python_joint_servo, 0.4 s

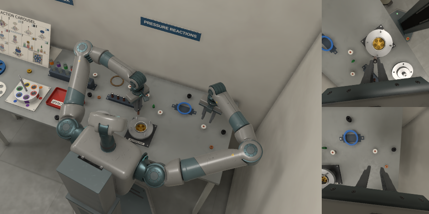R joints 120 55 -105 110 -70 94 -124, 537 -321 201, -1 0 -100, -4 -100 0, 36. L joints 108 26 -87 126 109 -89 -10, 425 60 169, 1 0 -100, -94 35 -1, 14. Torso joints 584. Base. Camera -421 -423 1623, 52 21 -83, 46 -89 6
right.servo_j([2.098, 0.956, -1.832, 1.919, -1.229, 1.636, -2.170])
right.gripper.move(0.036)
left.servo_j([1.887, 0.453, -1.524, 2.202, 1.900, -1.554, -0.180])
left.gripper.move(0.014)
torso.move(0.584)
base.move(0.000, 0.000, 0.000)

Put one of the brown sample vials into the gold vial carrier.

right.servo_j([2.096, 0.956, -1.832, 1.920, -1.231, 1.633, -2.169])
left.servo_j([1.867, 0.366, -1.531, 2.264, 1.873, -1.511, -0.168])
left.gripper.move(0.008)
torso.move(0.585)
